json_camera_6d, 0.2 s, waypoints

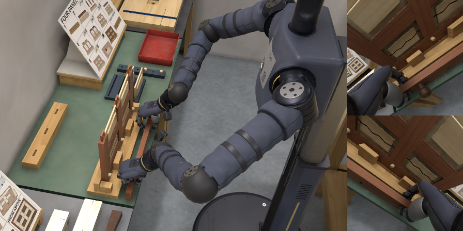R -100 50 1736, -6 70 71, -98 -16 8, 14, tips 15 32 125, 23 61 125, 6 60 125, -10 43 56, -22 42 51. L -145 227 1555, -5 70 71, 98 16 -9, 14, tips 15 -30 124, 24 -59 126, 6 -60 125, -10 -42 56, -22 -41 51. Camera 2125, 5 -70 -71
{"right": {"position": [-0.100, 0.050, 1.736], "rotation": [-0.171, 0.693, -0.700, -0.984, -0.160, 0.082], "gripper": 0.014, "thumb": [0.015, 0.032, 0.125], "index": [0.023, 0.061, 0.125], "middle": [0.006, 0.060, 0.125], "ring": [-0.010, 0.043, 0.056], "little": [-0.022, 0.042, 0.051]}, "left": {"position": [-0.145, 0.227, 1.555], "rotation": [0.176, -0.693, 0.699, 0.983, 0.163, -0.086], "gripper": 0.014, "thumb": [0.015, -0.030, 0.124], "index": [0.024, -0.059, 0.126], "middle": [0.006, -0.060, 0.125], "ring": [-0.010, -0.042, 0.056], "little": [-0.022, -0.041, 0.051]}}

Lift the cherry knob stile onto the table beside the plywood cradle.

{"right": {"position": [-0.101, 0.055, 1.741], "rotation": [-0.172, 0.692, -0.701, -0.983, -0.162, 0.082], "gripper": 0.000, "thumb": [0.016, 0.048, 0.120], "index": [0.023, 0.055, 0.123], "middle": [0.006, 0.050, 0.121], "ring": [-0.010, 0.043, 0.055], "little": [-0.021, 0.042, 0.051]}, "left": {"position": [-0.145, 0.232, 1.560], "rotation": [0.176, -0.693, 0.699, 0.983, 0.164, -0.085], "gripper": 0.000, "thumb": [0.016, -0.045, 0.120], "index": [0.023, -0.050, 0.123], "middle": [0.006, -0.054, 0.123], "ring": [-0.010, -0.042, 0.057], "little": [-0.021, -0.041, 0.051]}}
